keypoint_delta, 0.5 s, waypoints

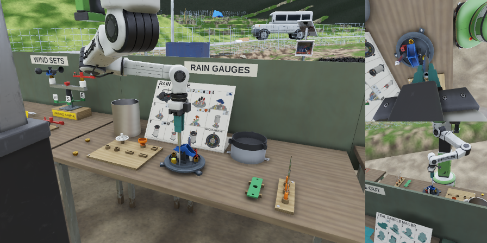R -15 360 951, 0 100 0, -42 0 -91, 15. Base. Camera 548, 0 33 95, 100 0 0

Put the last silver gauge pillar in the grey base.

R500545499498500496503500506 B500500500
